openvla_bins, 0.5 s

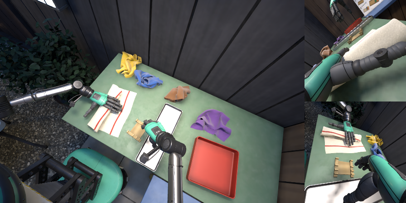R -16 167 663, -13 47 87, -48 -80 36, 88, tips 15 -5 124, 21 98 125, 4 98 125, -13 99 122, -28 99 105. L -281 47 885, 27 52 81, -89 -19 42, 96, tips 122 -3 33, 27 -143 97, 4 -154 102, -17 -145 97, -40 -124 84. Base. Camera 1560, 5 -43 -90

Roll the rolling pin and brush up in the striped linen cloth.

128 128 128 128 128 128 234 128 128 128 128 128 128 128 128 128 128 128 128 128 128 128 138 131 126 127 132 126 255 128 128 128 128 128 128 128 128 128 128 128 128 128 128 128 128 128 128
